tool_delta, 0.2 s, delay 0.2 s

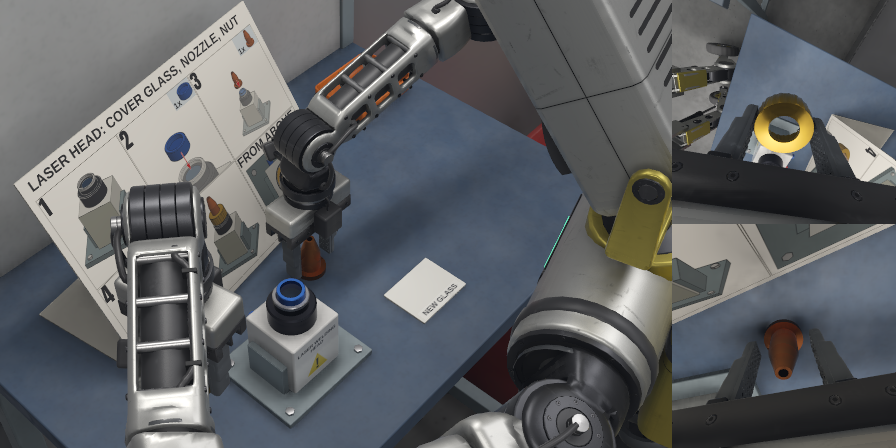R -39 1012 889, 0 100 0, 68 0 73, 53. L -144 807 565, 0 100 0, -86 0 51, 55. Base. Camera 1039, 0 73 68, 100 0 0

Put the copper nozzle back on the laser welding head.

R500500502500500500464 L500500499500500500488
